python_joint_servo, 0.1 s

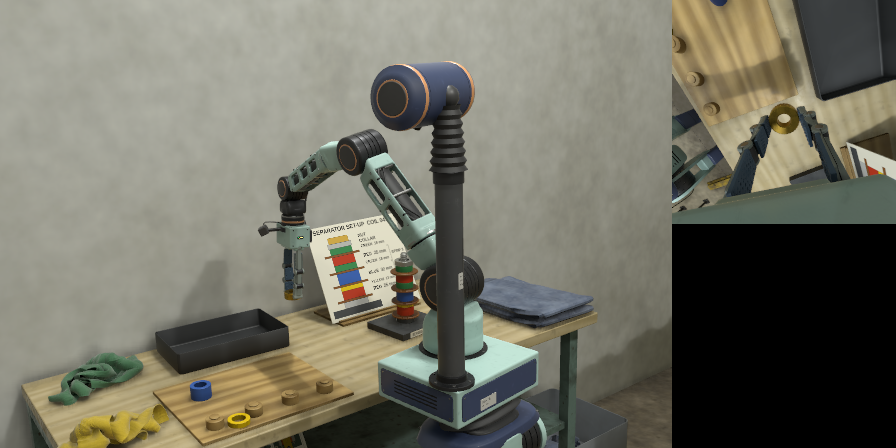R joints -9 36 -16 81 15 64 -88, 596 4 1071, 1 7 -100, 97 -23 0, 48. Torso joints 423. Base. Camera -942 1148 1674, 74 -63 -22, -66 -75 -5
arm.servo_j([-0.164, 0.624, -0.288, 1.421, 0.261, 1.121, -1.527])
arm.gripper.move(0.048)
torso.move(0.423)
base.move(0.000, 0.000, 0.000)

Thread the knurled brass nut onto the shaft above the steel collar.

arm.servo_j([-0.077, 0.599, -0.290, 1.420, 0.243, 1.155, -1.625])
arm.gripper.move(0.037)
